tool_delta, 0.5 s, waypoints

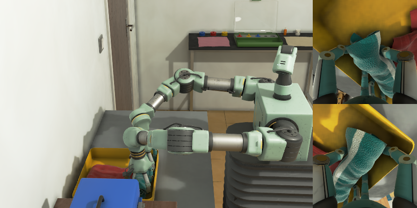R -66 1063 1513, 10 100 -1, 99 -10 -9, 91, tips 0 -53 146, 47 27 146, -46 27 147. L -80 1063 1364, 10 99 -1, -99 10 9, 67, tips 0 42 146, 35 -21 146, -35 -20 146. Base. Camera 1891, -1 45 89, 100 2 0

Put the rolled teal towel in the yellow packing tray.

R500499494500500500499t500500500i500500500m499500500 L501501494500500500499t500499500i500500501m500500500 B500500500
